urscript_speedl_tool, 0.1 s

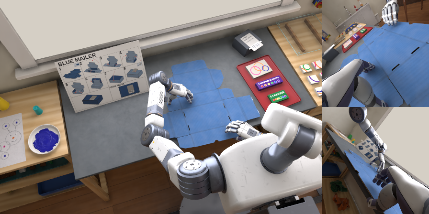R 351 1320 520, -49 82 30, -70 -57 43, 43, tips 15 17 124, 21 75 125, 4 75 125, -12 76 122, -27 78 109. L 97 1333 710, 5 99 -11, -99 4 -11, 96, tips 15 10 123, 21 -106 124, 3 -107 125, -13 -107 122, -28 -104 102. Base. Camera 1349, 0 89 46, 100 0 0

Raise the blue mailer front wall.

speedl(in_tool([-0.003, 0.101, -0.100, 0.09, 0.01, -0.10]), a=5) # right
rq_move(145) # right
set_thumb([0.000, 0.000, 0.000]) # right
set_index([0.000, 0.000, 0.000]) # right
set_middle([0.000, 0.000, 0.000]) # right
set_ring([0.000, 0.000, 0.000]) # right
set_little([0.000, 0.000, 0.000]) # right
speedl(in_tool([0.000, 0.000, 0.000, 0.00, 0.00, 0.00]), a=5) # left
rq_move(0) # left
set_thumb([0.000, 0.000, 0.000]) # left
set_index([0.000, 0.000, 0.000]) # left
set_middle([0.000, 0.000, 0.000]) # left
set_ring([0.000, 0.000, 0.000]) # left
set_little([0.000, 0.000, 0.000]) # left
set_base([0.000, 0.000, 0.00])
